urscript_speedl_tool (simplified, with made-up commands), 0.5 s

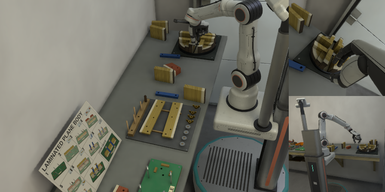R 222 1158 1755, 0 100 2, 35 -2 94, 35, tips 21 38 176, 34 95 178, 9 95 178, -14 57 94, -30 55 85. Base. Camera 2164, -6 68 73, 100 9 0

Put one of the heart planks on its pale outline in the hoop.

speedl(in_tool([0.096, -0.209, -0.010, 0.00, -0.01, 0.03]), a=5)
rq_move(190)
set_thumb([0.000, 0.000, 0.000])
set_index([0.000, 0.000, 0.000])
set_middle([0.000, 0.000, 0.000])
set_ring([0.000, 0.000, 0.000])
set_little([0.000, 0.000, 0.000])
set_base([0.000, 0.000, 0.000])
